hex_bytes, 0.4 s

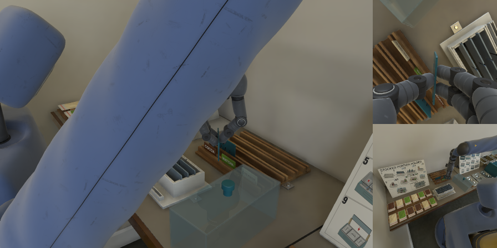R 75 401 764, -3 100 2, -100 -3 6, 0, tips 0 -11 176, 15 9 177, -15 10 177. Base. Camera 518, 0 44 90, 100 1 0

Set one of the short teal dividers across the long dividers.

866ACA8147BD7BDDFCFFF800800800800800800800800800800800800
